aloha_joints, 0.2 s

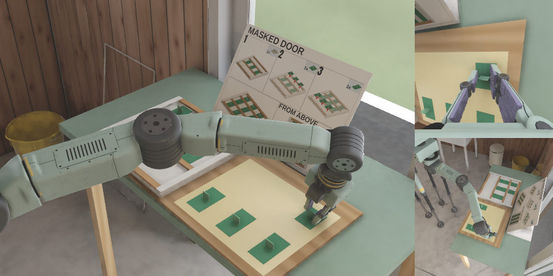R joints 1 99 102 41 93 97 -51, 899 -175 37, 10 32 -94, 20 -93 -30, 24. Torso joints 617. Camera 272 -821 854, 39 72 -58, 88 -48 -1
[0.022, 1.728, 1.774, 0.717, 1.629, 1.699, -0.891, 0.20, 0.617]

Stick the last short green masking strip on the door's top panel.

[0.026, 1.737, 1.779, 0.725, 1.637, 1.703, -0.903, 0.00, 0.618]
